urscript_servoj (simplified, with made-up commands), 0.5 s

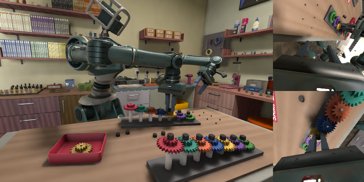R joints 88 24 -93 82 -91 85 -27, 516 -90 79, 0 1 -100, -100 8 0, 15. L joints 89 16 -104 18 141 -104 -25, 584 181 137, -33 -59 -74, -38 -64 67, 60. Torso joints 427. Base. Camera 698 -660 278, -53 82 -20, 84 55 2
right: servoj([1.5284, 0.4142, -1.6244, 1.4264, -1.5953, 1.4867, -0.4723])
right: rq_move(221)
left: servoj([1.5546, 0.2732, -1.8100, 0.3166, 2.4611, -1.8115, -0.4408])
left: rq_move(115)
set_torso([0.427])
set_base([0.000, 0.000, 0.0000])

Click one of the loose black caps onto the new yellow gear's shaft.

right: servoj([1.5040, 0.4078, -1.6366, 1.4093, -1.6088, 1.4660, -0.4821])
right: rq_move(254)
left: servoj([1.5364, 0.2003, -1.8144, 0.1661, 2.4564, -1.8712, -0.4896])
set_torso([0.426])
set_base([0.000, 0.000, -0.0002])
